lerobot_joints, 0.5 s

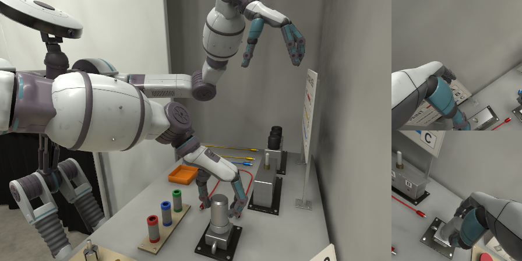R joints 126 34 -113 109 -124 60 -98, 751 -29 981, 0 1 -100, 99 12 0, 48, tips 22 23 153, 31 93 155, 5 90 154. L joints 107 32 -39 90 51 -109 35, 819 203 1339, 0 0 -100, -100 0 0, 119, tips 22 14 152, 30 -130 154, 6 -130 154. Torso joints 465. Base. Camera 940 -489 1334, -46 84 -29, 88 47 -4
{"right_j1.pos": 126.1, "right_j2.pos": 34.2, "right_j3.pos": -112.6, "right_j4.pos": 108.6, "right_j5.pos": -124.4, "right_j6.pos": 60.2, "right_j7.pos": -98.5, "right_grip.pos": 40, "right_thumb_x.pos": 22.0, "right_thumb_y.pos": 23.1, "right_thumb_z.pos": 153.1, "right_index_x.pos": 31.0, "right_index_y.pos": 92.8, "right_index_z.pos": 154.8, "right_middle_x.pos": 5.0, "right_middle_y.pos": 90.5, "right_middle_z.pos": 154.1, "left_j1.pos": 107.4, "left_j2.pos": 31.9, "left_j3.pos": -39.4, "left_j4.pos": 90.3, "left_j5.pos": 51.2, "left_j6.pos": -108.6, "left_j7.pos": 34.7, "left_grip.pos": 100, "left_thumb_x.pos": 21.5, "left_thumb_y.pos": 13.6, "left_thumb_z.pos": 151.9, "left_index_x.pos": 29.9, "left_index_y.pos": -129.6, "left_index_z.pos": 153.6, "left_middle_x.pos": 5.8, "left_middle_y.pos": -130.2, "left_middle_z.pos": 154.5, "t1.pos": 465.3, "forward.pos": 0.0, "left.pos": 0.0, "turn_left.pos": 0.0}

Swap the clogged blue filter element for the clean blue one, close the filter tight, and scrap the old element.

{"right_j1.pos": 124.3, "right_j2.pos": 24.5, "right_j3.pos": -109.6, "right_j4.pos": 103.5, "right_j5.pos": -118.7, "right_j6.pos": 89.5, "right_j7.pos": -61.5, "right_grip.pos": 40, "right_thumb_x.pos": 21.2, "right_thumb_y.pos": 23.7, "right_thumb_z.pos": 153.1, "right_index_x.pos": 30.0, "right_index_y.pos": 91.7, "right_index_z.pos": 154.8, "right_middle_x.pos": 5.5, "right_middle_y.pos": 91.8, "right_middle_z.pos": 154.2, "left_j1.pos": 107.7, "left_j2.pos": 31.8, "left_j3.pos": -39.4, "left_j4.pos": 90.3, "left_j5.pos": 51.3, "left_j6.pos": -108.9, "left_j7.pos": 34.7, "left_grip.pos": 100, "left_thumb_x.pos": 21.5, "left_thumb_y.pos": 13.6, "left_thumb_z.pos": 151.9, "left_index_x.pos": 29.9, "left_index_y.pos": -129.6, "left_index_z.pos": 153.6, "left_middle_x.pos": 5.8, "left_middle_y.pos": -130.1, "left_middle_z.pos": 154.5, "t1.pos": 462.1, "forward.pos": -0.3, "left.pos": 0.0, "turn_left.pos": 0.0}
